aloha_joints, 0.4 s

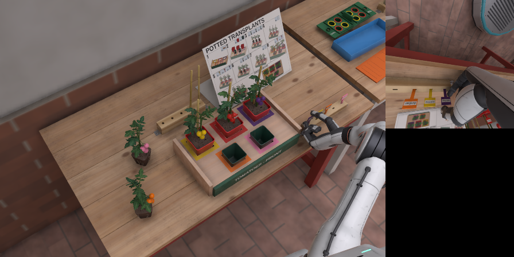R joints 54 61 80 53 62 72, 653 -451 854, 99 3 -16, -15 47 -87, 17, tips 22 39 176, 22 94 178, 9 61 105, -14 57 93, -30 55 84. Torso joints 595. Base. Camera -43 339 2119, 54 -22 -82, -37 -93 0
[0.947, 1.069, 1.394, 0.921, 1.074, 1.251, 0.12, 0.022, 0.039, 0.176, 0.022, 0.094, 0.178, 0.009, 0.061, 0.105, -0.014, 0.057, 0.093, -0.030, 0.055, 0.084, 0.595, 0.000, 0.000, 0.000]

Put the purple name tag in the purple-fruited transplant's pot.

[0.951, 1.079, 1.377, 0.912, 1.078, 1.257, 0.00, 0.021, 0.050, 0.176, 0.023, 0.082, 0.178, 0.009, 0.062, 0.105, -0.014, 0.057, 0.094, -0.030, 0.056, 0.084, 0.595, 0.000, 0.000, 0.000]
